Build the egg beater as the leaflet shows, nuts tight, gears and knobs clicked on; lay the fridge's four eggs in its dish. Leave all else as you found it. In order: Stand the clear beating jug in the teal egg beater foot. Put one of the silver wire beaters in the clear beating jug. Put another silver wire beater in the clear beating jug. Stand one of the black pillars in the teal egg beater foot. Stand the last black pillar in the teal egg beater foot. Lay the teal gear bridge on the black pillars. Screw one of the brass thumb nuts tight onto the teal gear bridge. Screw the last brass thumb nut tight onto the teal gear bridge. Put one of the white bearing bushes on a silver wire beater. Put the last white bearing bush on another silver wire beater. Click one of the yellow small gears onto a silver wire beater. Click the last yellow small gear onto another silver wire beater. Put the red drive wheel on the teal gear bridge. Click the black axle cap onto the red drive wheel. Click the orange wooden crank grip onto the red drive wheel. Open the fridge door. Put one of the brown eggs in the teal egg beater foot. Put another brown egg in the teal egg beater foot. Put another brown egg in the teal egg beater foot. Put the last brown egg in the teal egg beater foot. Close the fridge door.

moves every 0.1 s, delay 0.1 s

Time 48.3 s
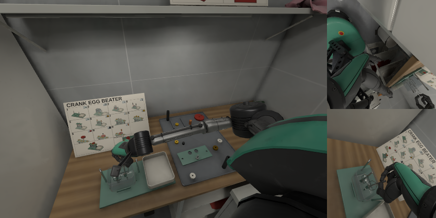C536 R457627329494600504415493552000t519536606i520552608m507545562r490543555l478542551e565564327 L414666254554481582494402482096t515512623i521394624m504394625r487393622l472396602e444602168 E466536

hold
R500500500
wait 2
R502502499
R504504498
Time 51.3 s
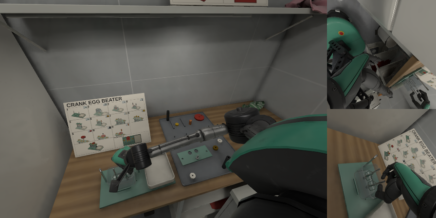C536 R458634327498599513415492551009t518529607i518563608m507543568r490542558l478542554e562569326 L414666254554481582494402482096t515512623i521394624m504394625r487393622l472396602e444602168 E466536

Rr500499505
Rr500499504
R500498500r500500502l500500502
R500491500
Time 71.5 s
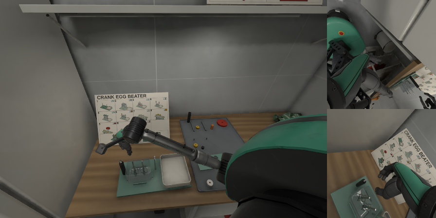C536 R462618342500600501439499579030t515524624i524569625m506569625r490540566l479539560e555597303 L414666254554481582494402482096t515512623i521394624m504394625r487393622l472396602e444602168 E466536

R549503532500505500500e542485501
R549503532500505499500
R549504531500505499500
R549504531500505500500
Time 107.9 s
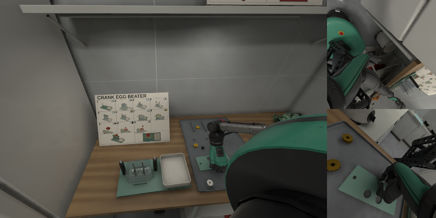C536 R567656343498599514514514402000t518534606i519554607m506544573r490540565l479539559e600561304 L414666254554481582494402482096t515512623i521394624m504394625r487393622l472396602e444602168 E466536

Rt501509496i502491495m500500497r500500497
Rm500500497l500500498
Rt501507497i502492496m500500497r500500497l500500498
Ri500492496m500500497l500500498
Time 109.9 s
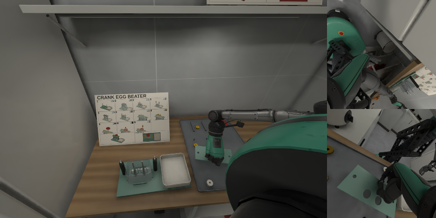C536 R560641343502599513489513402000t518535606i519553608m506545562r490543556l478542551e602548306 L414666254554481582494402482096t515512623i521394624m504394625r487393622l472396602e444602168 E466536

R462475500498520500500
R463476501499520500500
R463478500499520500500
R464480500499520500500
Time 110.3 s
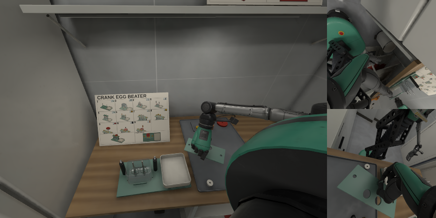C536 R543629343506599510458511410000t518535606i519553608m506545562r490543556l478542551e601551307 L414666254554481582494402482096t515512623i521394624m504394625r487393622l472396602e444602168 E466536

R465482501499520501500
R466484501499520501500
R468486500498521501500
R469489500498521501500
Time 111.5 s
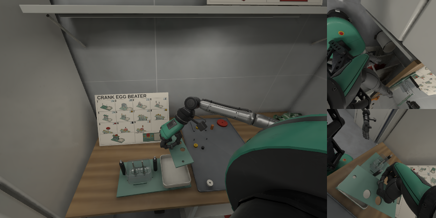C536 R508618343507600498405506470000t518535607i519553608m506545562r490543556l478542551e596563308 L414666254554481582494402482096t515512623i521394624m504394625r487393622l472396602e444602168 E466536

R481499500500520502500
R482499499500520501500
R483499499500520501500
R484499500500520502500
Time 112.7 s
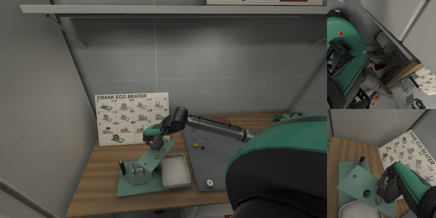C536 R487618343496600494418500557000t518535607i519553608m506545562r490543556l478542551e590574306 L414666254554481582494402482096t515512623i521394624m504394625r487393622l472396602e444602168 E466536

R489500500500520500500
R489500500500520499500
R489500500500520499500
R490501499500520500500
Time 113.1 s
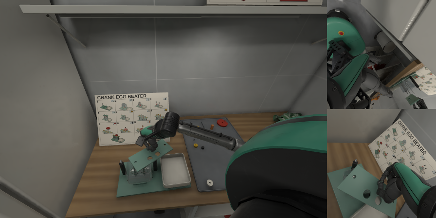C536 R483619343495600495435501576000t518535607i519553608m506545562r490543556l478542551e583583304 L414666254554481582494402482096t515512623i521394624m504394625r487393622l472396602e444602168 E466536

R490501499501520500500
R490501499501520500500t501509496
R490500500500520499500
R490501500500520499500
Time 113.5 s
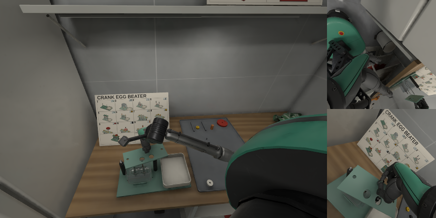C536 R479619343493600497459500591000t518535607i519553608m506545562r490543556l478542551e574591302 L414666254554481582494402482096t515512623i521394624m504394625r487393622l472396602e444602168 E466536

R490501499500519500500
R490502499500519500500
R490501500500519500500
R491501499500517500500
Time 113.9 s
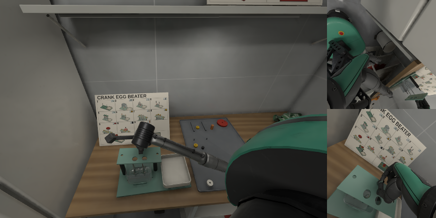C536 R475620343493600499487500599000t518535607i519553608m506545562r490543556l478542551e562597301 L414666254554481582494402482096t515512623i521394624m504394625r487393622l472396602e444602168 E466536

R492500499500515500500
R494500499500511500500
R496500500500507500500
R499500500500504499500
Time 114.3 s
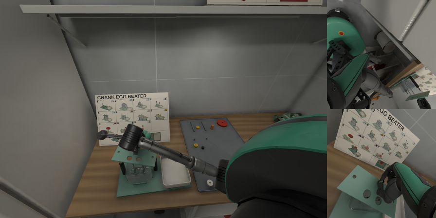C536 R471621343493600500510500600000t518535607i519553608m506545562r490543556l478542551e553599299 L414666254554481582494402482096t515512623i521394624m504394625r487393622l472396602e444602168 E466536

hold
R500499500499500500500
hold
hold
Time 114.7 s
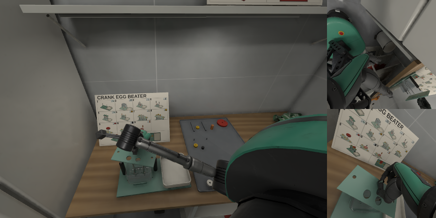C536 R471621343493600500512501599000t518535607i519553608m506545562r490543556l478542551e551600299 L414666254554481582494402482096t515512623i521394624m504394625r487393622l472396602e444602168 E466536

hold
R500501500500497499500
R500502500500493499500
R500503500500491498500
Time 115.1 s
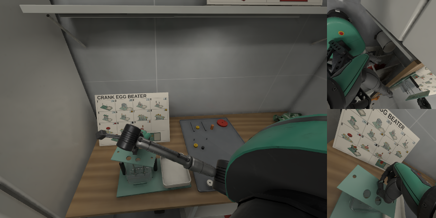C536 R471621343494600500509501600000t518535607i519553608m506545562r490543556l478542551e551600299 L414666254554481582494402482096t515512623i521394624m504394625r487393622l472396602e444602168 E466536

R500503500500491498500
R500503499500492498500
R500503500500492498500
R499503500500492498500
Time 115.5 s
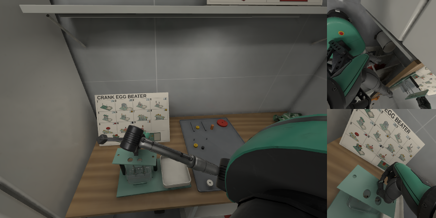C536 R471623343497600500498500600000t518535607i519553608m506545562r490543556l478542551e554599300 L414666254554481582494402482096t515512623i521394624m504394625r487393622l472396602e444602168 E466536

R499503500500492498500t500509497i503488491
R500502500500492499500
R500502500500493499500
R500501499500496499500
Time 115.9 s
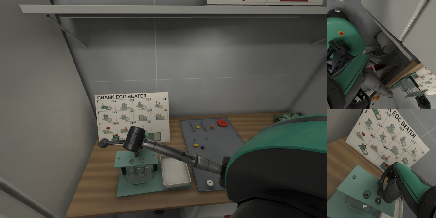C536 R471624343500600500485500599000t517534607i519552608m506545562r490543556l478542551e556598301 L414666254554481582494402482096t515512623i521394624m504394625r487393622l472396602e444602168 E466536

hold
R500499500
hold
hold
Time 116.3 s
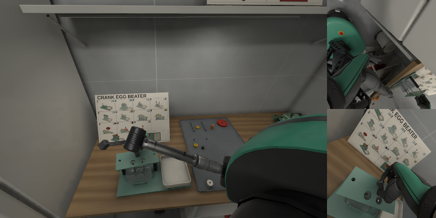C536 R471625343500600500483500599000t517534608i519552608m506545562r490543556l478542551e557598301 L414666254554481582494402482096t515512623i521394624m504394625r487393622l472396602e444602168 E466536

R500499500498502499500
R500499500497505499500
R500498500497506498500
R500498500498506498500
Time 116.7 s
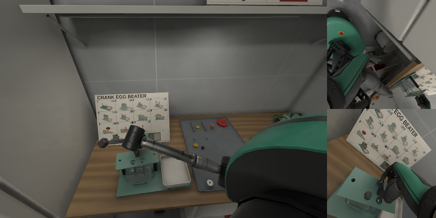C536 R471625342501600497487503599000t517534608i519552608m506545562r490543556l478542551e555598301 L414666254554481582494402482096t515512623i521394624m504394625r487393622l472396602e444602168 E466536

R500498500498506498500
R501499500498505499500
R501499500498503499500t502511495i503489492
hold
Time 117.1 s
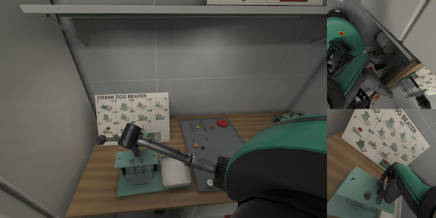C536 R471625343503600494495506600000t517534608i519552608m506545562r490543556l478542551e552598301 L414666254554481582494402482096t515512623i521394624m504394625r487393622l472396602e444602168 E466536

hold
hold
hold
R500499500501500499500
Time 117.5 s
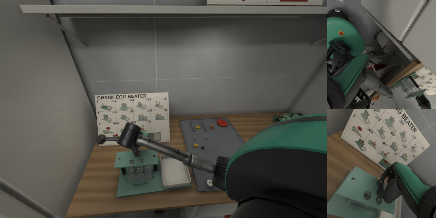C536 R471625342504600494495507600000t517534608i519552608m506545562r490543556l478542551e551598301 L414666254554481582494402482096t515512623i521394624m504394625r487393622l472396602e444602168 E466536

R500498501501500498500
R500498501501499498500
R500498500500499498500
R500499500
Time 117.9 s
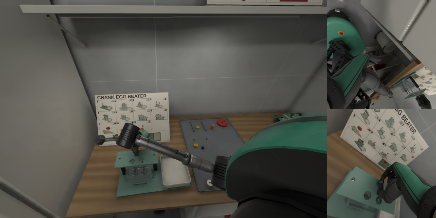C536 R471624343506600495495505600000t517534608i519552608m506545562r490543556l478542551e550598302 L414666254554481582494402482096t515512623i521394624m504394625r487393622l472396602e444602168 E466536

hold
hold
hold
hold
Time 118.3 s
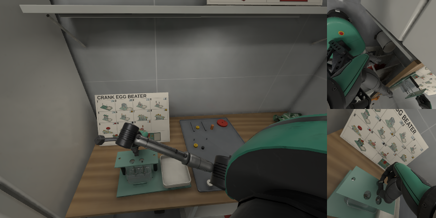C536 R471624343507600495495505600000t517534608i519552608m506545562r490543556l478542551e550598302 L414666254554481582494402482096t515512623i521394624m504394625r487393622l472396602e444602168 E466536

R501501500500498501500
R501503499500497502500
R501503499
R501502500
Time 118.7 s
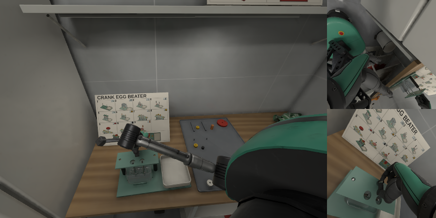C536 R471625343506600495492505600000t517534608i519552608m506545562r490543556l478542551e552598302 L414666254554481582494402482096t515512623i521394624m504394625r487393622l472396602e444602168 E466536

R500502501
R500503501e503499502
R500503500
R501502500
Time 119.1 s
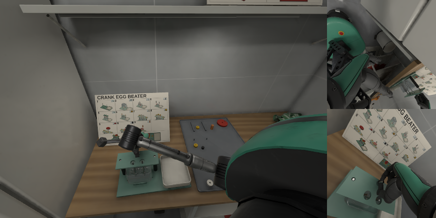C536 R471627343506600495492505600000t517534608i519552608m506545562r490543556l478542551e552598302 L414666254554481582494402482096t515512623i521394624m504394625r487393622l472396602e444602168 E466536

R500501499
hold
hold
Rt502511494i502490492
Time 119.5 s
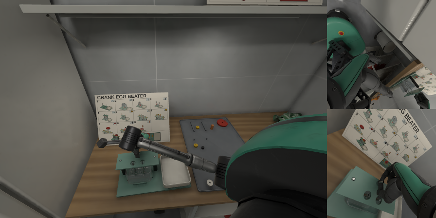C536 R471627343506600495492505600000t517534608i519552608m506545562r490543556l478542551e553598302 L414666254554481582494402482096t515512623i521394624m504394625r487393622l472396602e444602168 E466536

hold
hold
R500503500
R500507500
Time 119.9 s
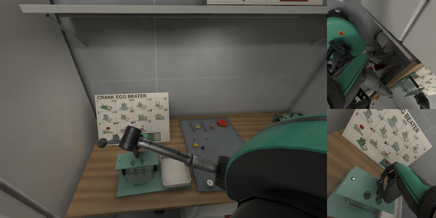C536 R471627343506600495492505600000t518534607i520552608m506545562r490543556l478542551e553598302 L414666254554481582494402482096t515512623i521394624m504394625r487393622l472396602e444602168 E466536

R500509499
R500509500501500500500t501508496i501492494
R500507500t500503499i500497498
R500504499t500499500i501500500
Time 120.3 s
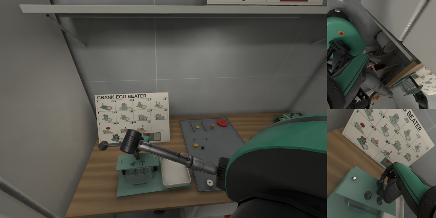C536 R471631343505600496492504600000t518535607i519553608m506545562r490543556l478542551e553598301 L414666254554481582494402482096t515512623i521394624m504394625r487393622l472396602e444602168 E466536

Rt500498500i501501500
Rt500497501i500501500
Rt500496501i500502500
Rt500493501i500507500m500499502r500499501l500499501
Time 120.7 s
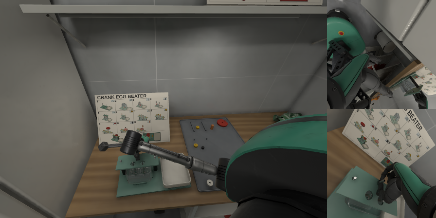C536 R471631343506600496492504600001t517534606i520555608m506545562r490543556l478542551e553599301 L414666254554481582494402482096t515512623i521394624m504394625r487393622l472396602e444602168 E466536

Rt500487501i499515499m500499506r500497503
Rt500488501i498513499m500498507r500498506l501498505
Rt500495500i498507500m500499507l501499504
Rt499502499i498501500m500500506r500500503
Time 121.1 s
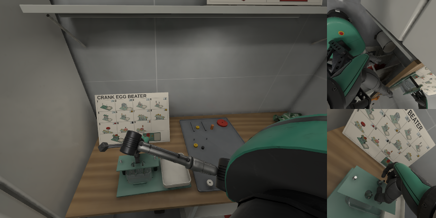C536 R471632343506600496492505600020t517521607i519569607m506543569r490540560l478540554e553599301 L414666254554481582494402482096t515512623i521394624m504394625r487393622l472396602e444602168 E466536

Rt500505499r500500502l500500502
R500497501r500500502
R500490500r500500502l500500502
R500481500r500500502
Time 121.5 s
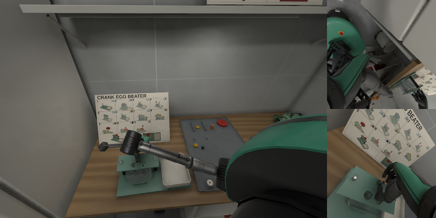C536 R471631343506600496492504600016t517525606i517569608m506543574r490540563l478539557e553599301 L414666254554481582494402482096t515512623i521394624m504394625r487393622l472396602e444602168 E466536

R500474500r500500502l500500502
R500471500m500500501r500500502
R500474500
R500480500l501500501
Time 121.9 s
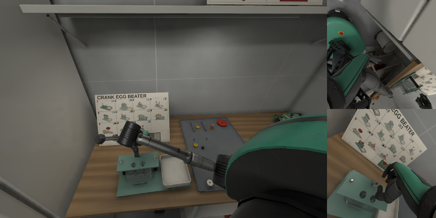C536 R471622343506600496492504600015t517526606i517569608m506543574r490540565l478539559e551597303 L414666254554481582494402482096t515512623i521394624m504394625r487393622l472396602e444602168 E466536

R500489500
hold
hold
hold
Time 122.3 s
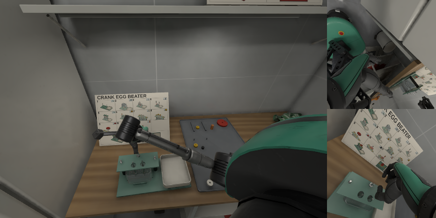C536 R471616343506600496492504600015t517526606i517569608m506543575r490540566l479539560e550597304 L414666254554481582494402482096t515512623i521394624m504394625r487393622l472396602e444602168 E466536

B500500498
B497498487
B494496470
B490495453
R503499500500500500500 B487494441
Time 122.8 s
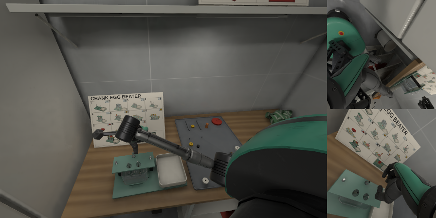C536 R472617343506600496492504600015t517526606i517569608m506543575r490540566l479539560e549597305 L415666253554481582494402482096t515512623i521394624m504394625r487393622l472396602e446602167 E466536

B485493436
B486493437
B488494445
B492495458
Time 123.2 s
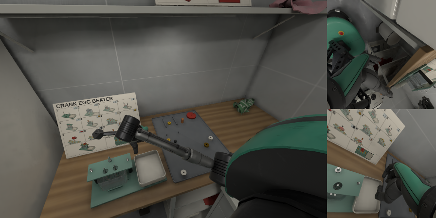C536 R471616343506600496492504600015t517526606i517569608m506543575r490540566l479539560e547597306 L414666254554481582494402482096t515512623i521394624m504394625r487393622l472396602e444602167 E466536

B495497476
hold
hold
hold
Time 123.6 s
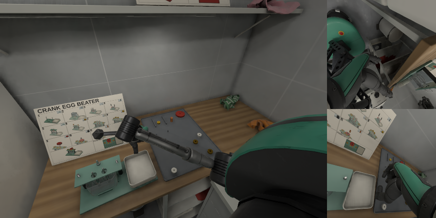C536 R471616343506600496492505600015t517526606i517569608m506543575r490540566l479539560e550597304 L414666254554481582494402482096t515512623i521394624m504394625r487393622l472396602e444602168 E466536

hold
hold
hold
Rt500499501i500501502
